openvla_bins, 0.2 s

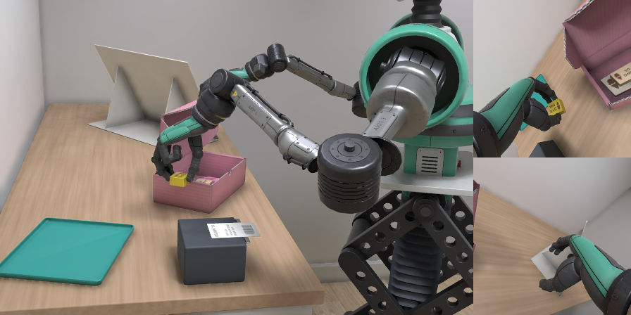R -59 -146 1670, -37 85 38, -90 -43 10, 66, tips 15 6 125, 24 87 126, 6 87 125, -10 40 66, -21 39 60. L -118 35 1211, -5 96 29, 96 12 -24, 27, tips 15 -24 124, 24 -66 126, 6 -67 125, -10 -42 56, -22 -41 51. Base. Camera 1403, 5 -95 -31

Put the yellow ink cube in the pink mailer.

128 128 128 128 128 128 174 128 128 128 128 128 128 128 128 128 128 128 128 128 128 128 150 124 146 127 139 133 33 128 128 128 128 128 128 128 128 128 128 128 128 128 128 128 128 128 128
